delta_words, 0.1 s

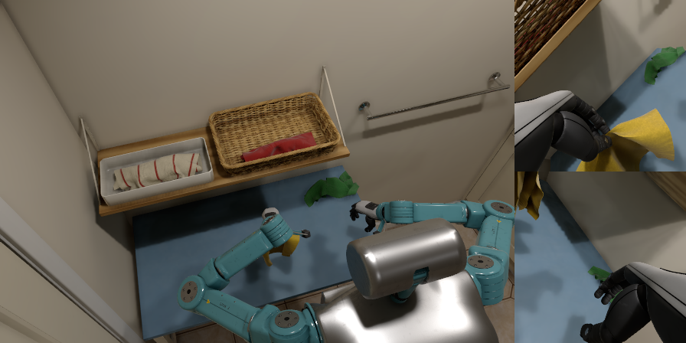R 326 1203 694, 0 100 0, -57 0 82, 44, tips 15 17 124, 21 76 125, 4 77 125. L 13 1103 611, 0 100 0, 20 0 -98, 0, tips 16 -42 122, 22 -57 124, 3 -56 124. Base. Camera 1386, -3 79 61, 100 3 0

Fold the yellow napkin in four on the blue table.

R open 1t500500500i500500500m500500500 L right 0t503470483i498522490m501509495 B500500500
